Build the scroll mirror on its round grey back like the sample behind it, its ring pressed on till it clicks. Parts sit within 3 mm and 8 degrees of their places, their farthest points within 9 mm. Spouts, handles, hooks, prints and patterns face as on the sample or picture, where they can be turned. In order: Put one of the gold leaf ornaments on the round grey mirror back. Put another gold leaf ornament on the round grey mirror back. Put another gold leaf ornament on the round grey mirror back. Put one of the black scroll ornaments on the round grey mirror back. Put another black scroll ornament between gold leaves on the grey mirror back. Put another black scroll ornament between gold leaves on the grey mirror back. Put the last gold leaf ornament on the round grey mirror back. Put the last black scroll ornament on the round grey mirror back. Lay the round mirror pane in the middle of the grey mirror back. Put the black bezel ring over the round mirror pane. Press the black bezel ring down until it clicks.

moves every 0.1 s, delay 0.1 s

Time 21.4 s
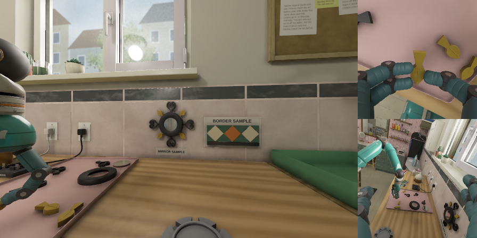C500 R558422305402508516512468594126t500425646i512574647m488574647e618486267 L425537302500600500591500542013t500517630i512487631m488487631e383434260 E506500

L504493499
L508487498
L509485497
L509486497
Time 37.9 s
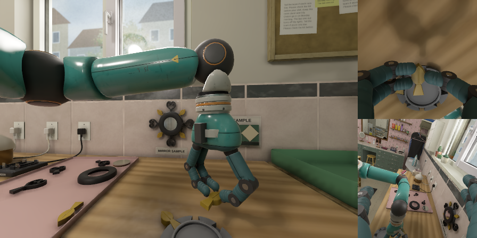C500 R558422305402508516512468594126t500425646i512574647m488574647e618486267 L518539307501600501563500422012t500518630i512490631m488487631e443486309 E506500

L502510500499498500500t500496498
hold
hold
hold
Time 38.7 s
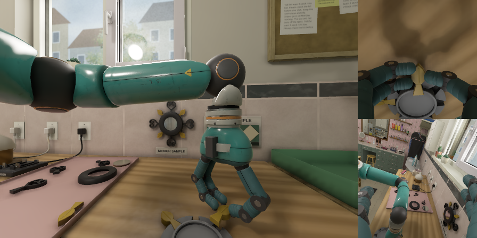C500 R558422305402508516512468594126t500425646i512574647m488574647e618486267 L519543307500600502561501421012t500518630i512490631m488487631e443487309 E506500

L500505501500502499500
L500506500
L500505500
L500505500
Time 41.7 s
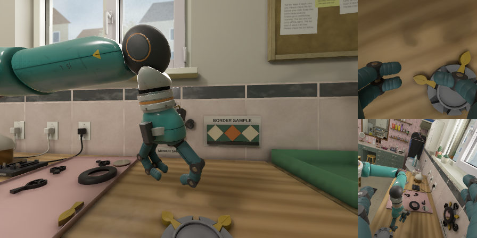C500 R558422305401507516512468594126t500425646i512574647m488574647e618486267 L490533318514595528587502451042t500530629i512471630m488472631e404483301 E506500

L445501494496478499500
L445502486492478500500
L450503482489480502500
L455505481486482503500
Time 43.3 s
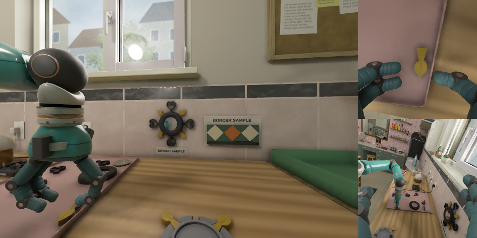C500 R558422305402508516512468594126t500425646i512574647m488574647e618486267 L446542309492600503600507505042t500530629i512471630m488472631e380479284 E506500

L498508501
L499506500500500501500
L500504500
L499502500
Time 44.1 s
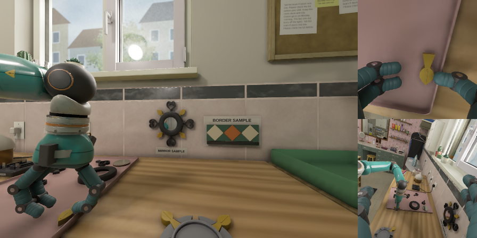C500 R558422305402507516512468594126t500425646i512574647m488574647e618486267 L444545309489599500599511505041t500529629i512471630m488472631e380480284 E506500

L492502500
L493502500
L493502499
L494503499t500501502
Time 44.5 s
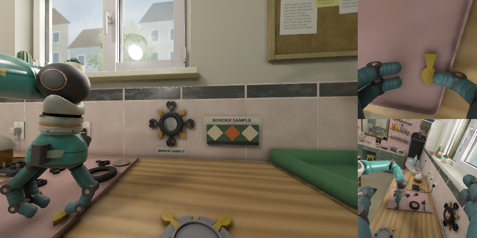C500 R558422305401507516512468594126t500425646i512574647m488574647e618486267 L441545309489599500599511505041t500529629i512471630m488472631e378479281 E506500

L495502499
L497500499
L499497500
L503492499502500498500
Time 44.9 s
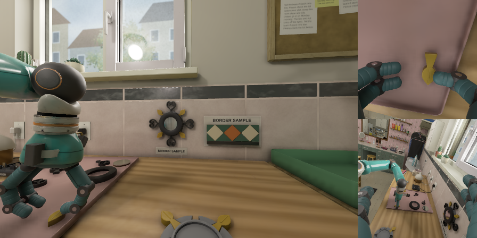C500 R558422305401507516512468594126t500425646i512574647m488574647e618486267 L440545309489599500599511505041t500529630i512471630m488472631e377479281 E506500

L506489498504501496500
L507491497505501494500t500500499
L507494498506500492500
L504497499504500495500
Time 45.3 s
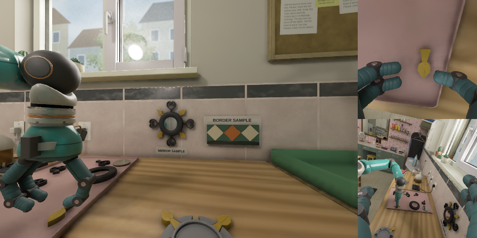C500 R558421305401507516512468594126t500425646i512574647m488574647e618486267 L443541308497600506600503504041t500530630i512471630m488472631e374476277 E506500

hold
hold
hold
L501503500497499500500t500495500i500504500m500505500
L503507500495499500500t500489500i500510500
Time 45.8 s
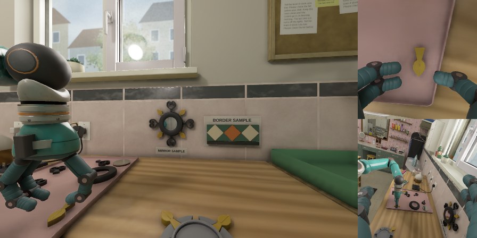C500 R558421305402508516512468594126t500425646i512574647m488574647e618486267 L444541308499600507600500505040t500529630i512472630m488473631e375476277 E506500

L503509500495499500500t500493500i500507500m500505500
L502510500496499500500t500498500i500505500m500505500
L500509500t500500499i500504500m500505500
L500508501i500503500m500505499
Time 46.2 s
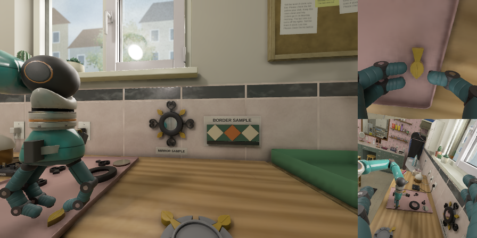C500 R558422305402508516512468594126t500425646i512574647m488574647e618486267 L445544308499600501600501506027t500522630i512479630m488478631e376479279 E506500

L500505501t500497500m500503500
L500504500t500500499m500501500
Lt500498499i500503499m500502499
Lt500497498i500504498m500504498
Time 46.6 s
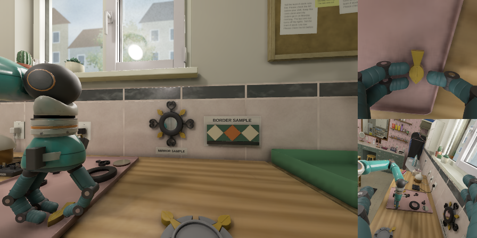C500 R558422305402508516512468594126t500425646i512574647m488574647e618486267 L445546308500600501600500506022t500521628i512482630m488482631e376480279 E506500

Lt500496499m500504498
Lt500500502i500498501m500499501
hold
Lt500498502i500502501m500502501
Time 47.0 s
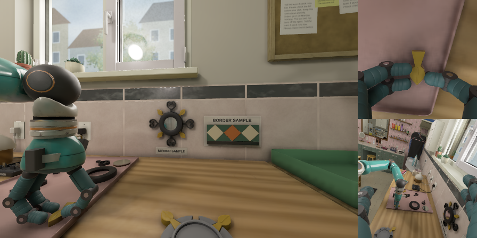C500 R558422305402508516512468594126t500425646i512574647m488574647e618486267 L445547308499600501600501506017t500518628i512484630m488484630e376480279 E506500

Lt500496501m500504500
L500501500499500500500i500505500m500505500
Lt500501500i500499500m500505500
Lt500499499i500501499m500501499
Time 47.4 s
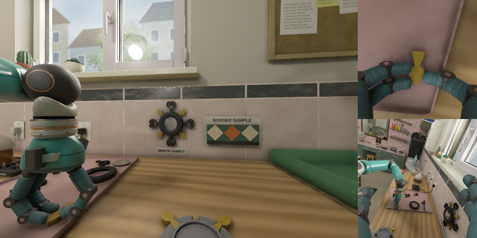C500 R558422305402507516512468594126t500425646i512574647m488574647e618486267 L445546308500600500600500506014t500516630i512485631m488486631e376480279 E506500

Lt500497498i500502498m500502498
Lt500495498i500504499m500503498
hold
Li500504498
Lm500504498
L500499500
L500493500
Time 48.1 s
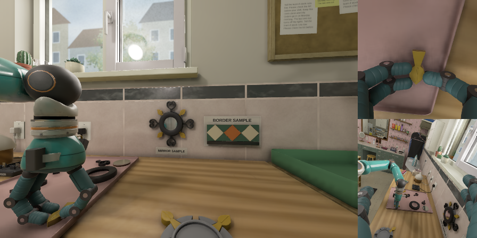C500 R558422305401508516512468594126t500425646i512574647m488574647e618486267 L445546308499600500600501506013t500516629i512485630m488486631e376480279 E506500

L502485500500499500500
L511476498501497500500e505489506
L523472496503495499500
L540477497505491498500
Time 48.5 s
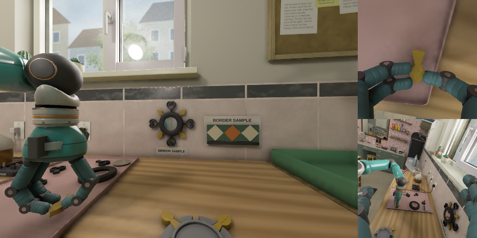C500 R558422305402508516512468594126t500425646i512574647m488574647e618486267 L448539307500600502600500509013t500516629i512485630m488487630e379477282 E506500

L554485498507489496500
L560491500507487495500
L562495498505486494500
L560498491502485494500
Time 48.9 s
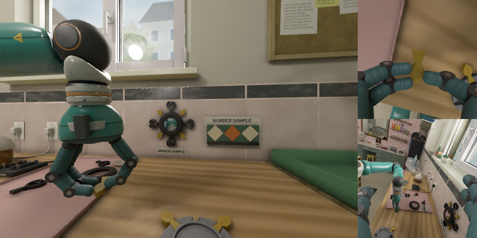C500 R558422305402508516512468594126t500425646i512574647m488574647e618486267 L472533307504599512596493526013t500516629i512485630m488487630e397482297 E506500

L558499483499485495500e555507526
L554500473496485496500
L551502465494486498500
L545505462492487501500
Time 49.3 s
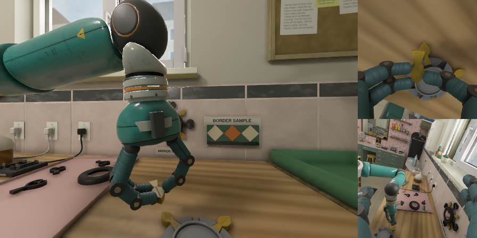C500 R558422305402508516512468594126t500425646i512574647m488574647e618486267 L499533295507599510586489550013t500516629i512485630m488487630e423485307 E506500

L540507465492489504500
L534511472493491504500
L527514480496493503500
L517516489498495502500
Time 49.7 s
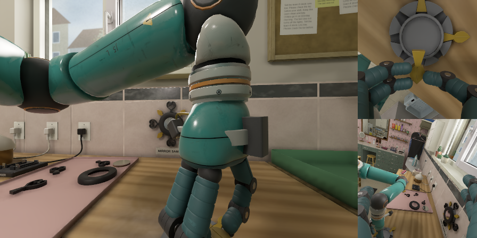C500 R558422305401508516512468594126t500425646i512574647m488574647e618486267 L513537283501600502579498561013t500516629i512485630m488487630e444489308 E506500

L508516495499497501500
L502510499
L501503500
hold
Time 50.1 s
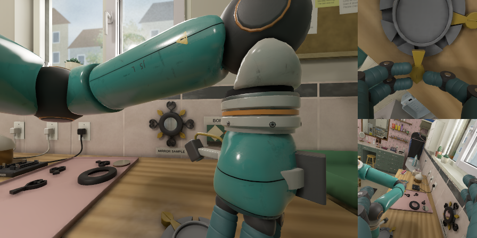C500 R558422305402508516512468594126t500425646i512574647m488574647e618486267 L517542281499600501577500564013t500516629i512485630m488487630e447492307 E506500

hold
hold
L500502501501500499500
L500505501502500498500
L500506500502500498500
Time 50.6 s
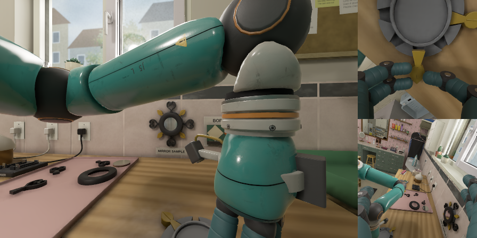C500 R558422305402508516512468594126t500425646i512574647m488574647e618486267 L517543282501600502577498564013t500516629i512485630m488487630e447492307 E506500

L500505500
L500505500501500499500
L500506500
L500506500
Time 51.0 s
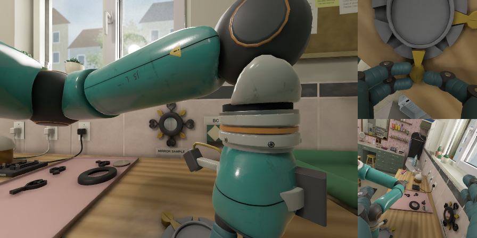C500 R558422305402508516512468594126t500425646i512574647m488574647e618486267 L517545281502600504577496564013t500516629i512485630m488487630e446494307 E506500

L500506501
L500505500
L500505500
hold
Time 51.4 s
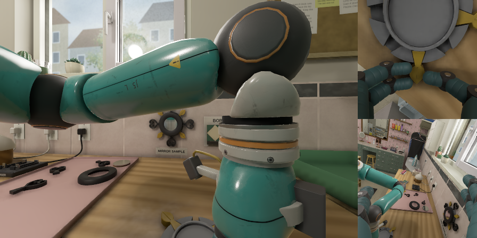C500 R558422305402508516512468594126t500425646i512574647m488574647e618486267 L517548282502600504577496564013t500516629i512485630m488487630e446495307 E506500

hold
L500500500
hold
hold
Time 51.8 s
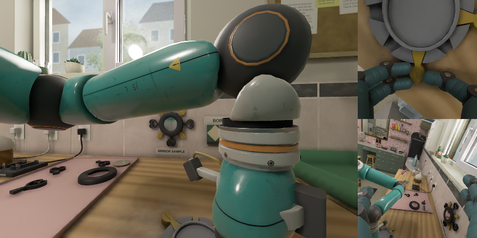C500 R558422305402508516512468594126t500425646i512574647m488574647e618486267 L517548282502600504577496564013t500516629i512485630m488487630e446495307 E506500

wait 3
Lt500498499i500502499m500502498
L500499500t500500499i500501500m500501500
Lt500502500i500498500m500498500
Lt500503500i500497500m500497500
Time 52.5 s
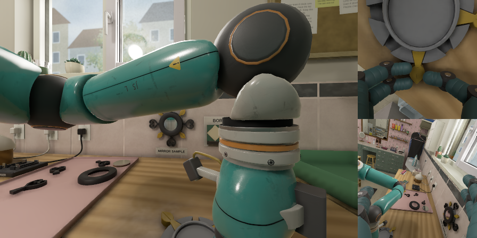C500 R558422305402508516512468594126t500425646i512574647m488574647e618486267 L517548282502600504577496564014t500516629i512485630m488486630e446495307 E506500

Lt500506500i500494500m500493500
L500499500t500513501i500486500m500485500
L500492500t500517505i500479509m500479508
L498485502t500517510i500485508m500484508
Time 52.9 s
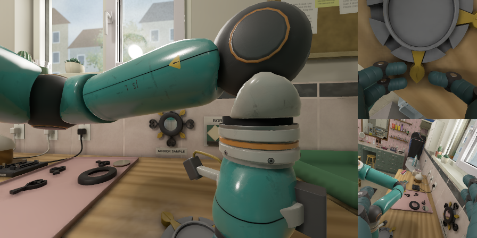C500 R558422305401508516512468594126t500425646i512574647m488574647e618486267 L517545282502600504577496564047t500532632i512468636m488469635e446494307 E506500

L491477506501500500500t500511508i500490507m500489507
L482472512502500499500
L470475523504500497500
L460482534507500495500
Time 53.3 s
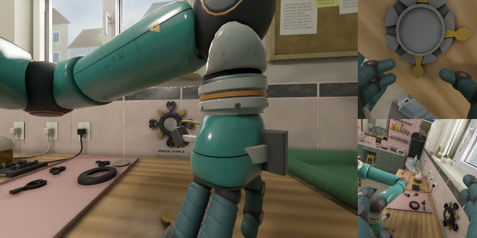C500 R558422305401507516512468594126t500425646i512574647m488574647e618486267 L509535288505600507577492564061t500540639i512461640m488462640e436488308 E506500

L455488540509501495500
L455492542511501496500
L457495542511500497500
L457497542510499499500
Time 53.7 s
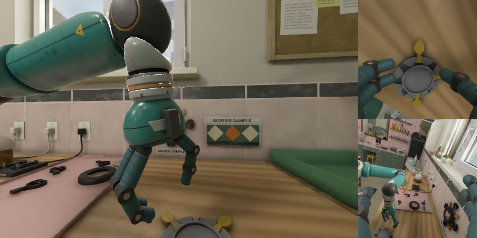C500 R558422305402507516512468594126t500425646i512574647m488574647e618486267 L490531306512597522576477561061t500540639i512461640m488462640e409484303 E506500

L457497542508500501500
L455498541505500503500
L454498539504499504500e467487479
L452499537503499505500e471487479
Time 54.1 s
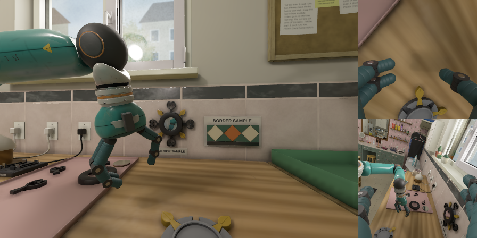C500 R558422305402507516512468594126t500425646i512574647m488574647e618486267 L470530325509595530576474559061t500540639i512461640m488462640e391480293 E506500

L451499534502500505500e473489478
L448500532502500505500
L446501529501500505500
L446501527500500505500
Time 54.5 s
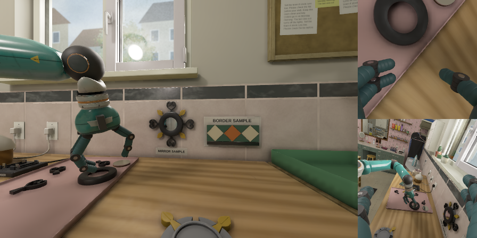C500 R558422305402508516512468594126t500425646i512574647m488574647e618486267 L447530339502595532578479559061t500540639i512461640m488462640e380475284 E506500

L445501524497499505500
L445501522495499504500
L444502522493500503500
L443503522492500503500
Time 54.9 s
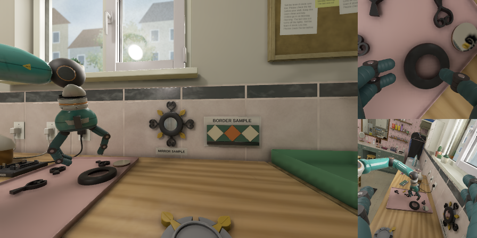C500 R558422305402507516512468594126t500425646i512574647m488574647e618486267 L422531349496597525579488560061t500540639i512461640m488462640e375473278 E506500

L446505521492500502500
L451507520494500500500
L460509517496500500500
L469511515
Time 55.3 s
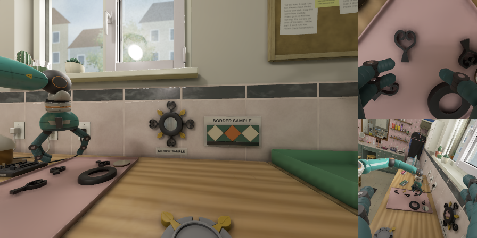C500 R558422305402508516512468594126t500425646i512574647m488574647e618486267 L401534358495599515579494561061t500540639i512461640m488462640e376475279 E506500

L480514511499500501500
L490514506
L496508503
hold
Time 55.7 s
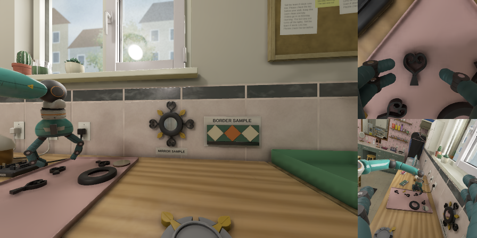C500 R558422305402508516512468594126t500425646i512574647m488574647e618486267 L395539361495599514579496561061t500540639i512461640m488462640e378478281 E506500

hold
hold
L499503501497500499500t500498497i500504494m500504494
L498506502494501498500t500495492i500505493m500505493
L498509502493501497500t500495493i500504493m500504493
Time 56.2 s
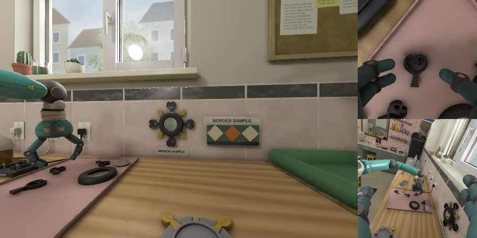C500 R558422305402508516512468594126t500425646i512574647m488574647e618486267 L394540361496599510579497561055t500537635i512465635m488466635e379479283 E506500

L498510502493500497500i500503496m500503496
L499510502494500498500i500502497
L500510501496500499500t500499499m500501499
L499509500t500499501
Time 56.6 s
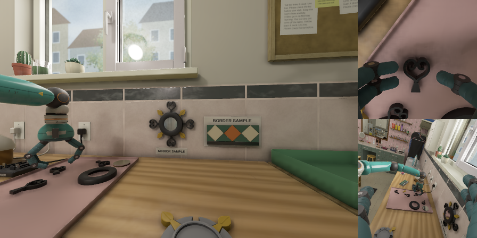C500 R558422305402508516512468594126t500425646i512574647m488574647e618486267 L394544362499600501579500561049t500534631i512468631m488468631e384482287 E506500

L499508500t500499503i500502500m500503499
L500506500t500499499i500499500m500500499
L500504500i500499500
Li500499500m500499500
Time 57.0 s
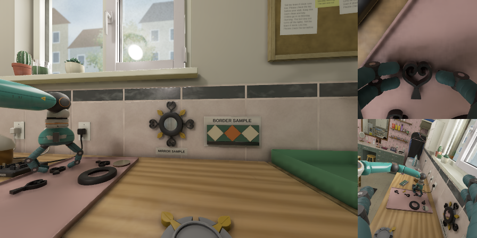C500 R558422305402508516512468594126t500425646i512574647m488574647e618486267 L393547362499600500579500561047t500532630i512469630m488469630e384483287 E506500

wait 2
Lt500496499i500505500m500505500
Lt500496500
Lt500495500i500505500
Lt500495500i500505500m500505500
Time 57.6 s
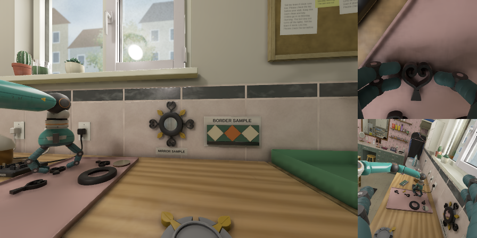C500 R558422305402508516512468594126t500425646i512574647m488574647e618486267 L393547362499600501579500561040t500529629i512472630m488473630e384483287 E506500

Li500505500
Lt500502500i500500501m500504500
Lt500500499i500501499m500501500
Lt500498498i500502498m500501499
Lt500495498i500504498m500502499
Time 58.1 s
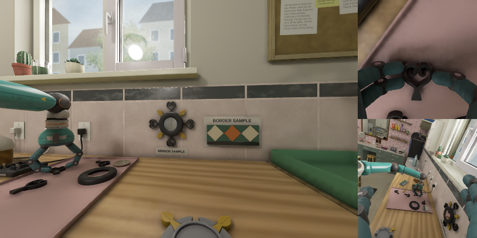C500 R558422305401508516512468594126t500425646i512574647m488574647e618486267 L393547362499600501579500561034t500526629i512476630m488476630e384483287 E506500

Lt500496499i500502499m500502499
Lt500496499i500503500m500503499
L500499500
L501493500t500496499i500504499m500504499
L502486499
L509478493502498501500t500495499i500505499m500504499e491485492
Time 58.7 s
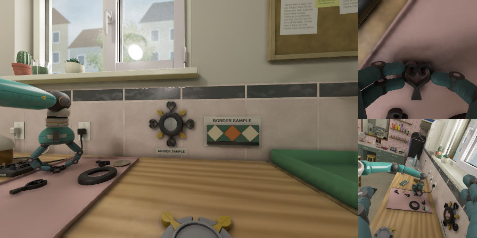C500 R558422305401508516512468594126t500425646i512574647m488574647e618486267 L394543361499600501579500561034t500526629i512476630m488476630e384482287 E506500

L517475487504495501500
L526479481508494501500t500494498m500504499
L533486476511493502500
L538490472513491501500
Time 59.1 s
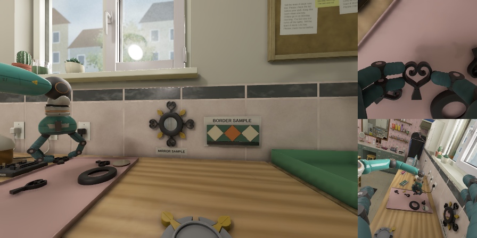C500 R558422305401507515512468594126t500425646i512574647m488574647e618486267 L405535354496599512574494567033t500526630i512476631m488476630e376474279 E506500

L543493468515490499500
L547495466514489497500
L548497465510489495500
L547499466505489493500
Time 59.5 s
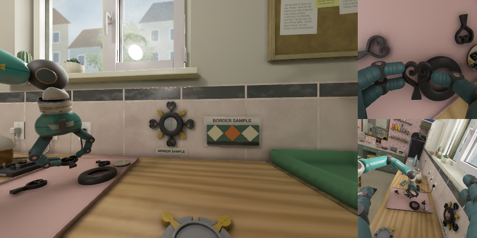C500 R558422305401507515512468594126t500425646i512574647m488574647e618486267 L427532338496594533560476577033t500526630i512476631m488476631e371471272 E506500

L546500467501488492500
L547500467499487491500e510505515
L547500467498488491500
L546501468496488492500
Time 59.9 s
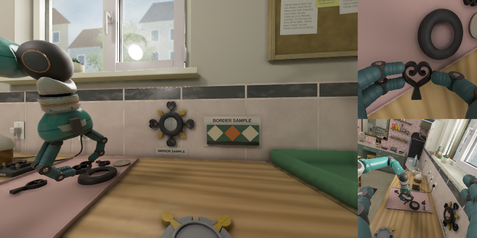C500 R558422305401508515512468594126t500425646i512574647m488574647e618486267 L445532325502595532544470585033t500526630i512476631m488476631e375473277 E506500

L546501468494488492500
L546502468490488494500
L547504469486488496500
L546505470484489499500e544513535
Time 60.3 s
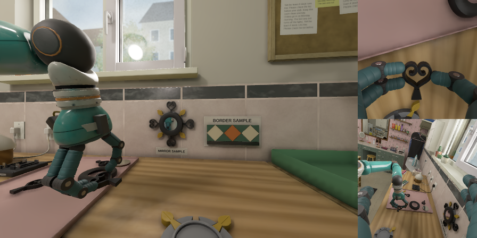C500 R558422305402508516512468594126t500425646i512574647m488574647e618486267 L468534309505598517523483596033t500526630i512476631m488476631e388481291 E506500

L543506472485491502500e547511531
L537509475488492502500e543512524
L530512480492494502500
L520515486495495501500
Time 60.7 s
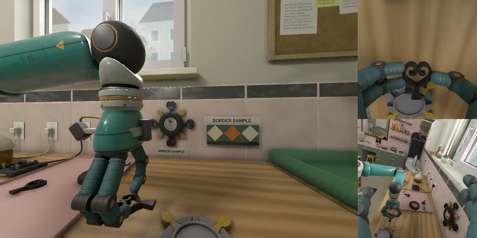C500 R558422305401508516512468594126t500425646i512574647m488574647e618486267 L481537299500600502513498599033t500526630i512476631m488476631e407486302 E506500

L511514492498497500500
L505512496499498500500
L502506499
hold
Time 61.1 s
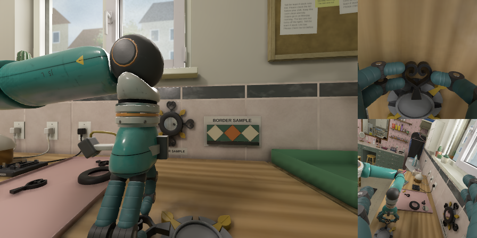C500 R558422305402508516512468594126t500425646i512574647m488574647e618486267 L485542297499600500510500600033t500526630i512476631m488476631e410489303 E506500

hold
hold
L500501500502501500500
L500503500503501501500
L500504500503501502500
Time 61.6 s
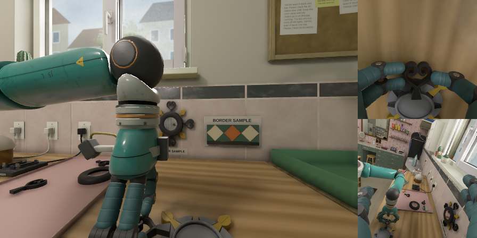C500 R558422305402508516512468594126t500425646i512574647m488574647e618486267 L485542297499600502511498599033t500526630i512476631m488476631e411490303 E506500

L500505500
L500505500501500501500
L500505499
L500505500
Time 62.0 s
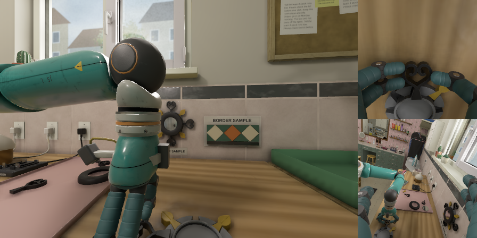C500 R558422305402508516512468594126t500425646i512574647m488574647e618486267 L485544297497600504511496599033t500526630i512476631m488476631e412491303 E506500

L500505500
L500505500
L500505500
L500504500
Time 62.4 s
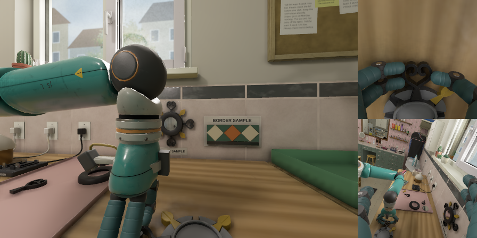C500 R558422305402508516512468594126t500425646i512574647m488574647e618486267 L485547297497600504511496599033t500526630i512476631m488476631e412492303 E506500

L500502500
Lm500505498
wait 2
Lt500497499i500502499m500503499
L500500500t500499500i500501500m500501500
Lt500502500i500498500m500498500
Lt500503500i500497500m500497500
Lt500505500i500495500m500495500
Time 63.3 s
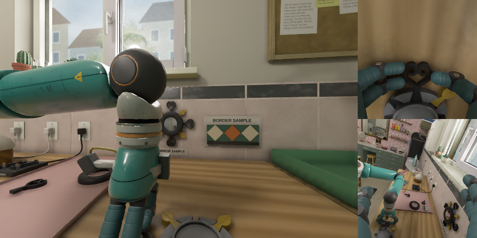C500 R558422305402508516512468594126t500425646i512574647m488574647e618486267 L485547297497600504511496599035t500527630i512475631m488475631e412492303 E506500

L500498501t500507501i500492502m500492502
L500492501t500509507i500488509m500488509
L499485501t500508508
L495477505502502499500
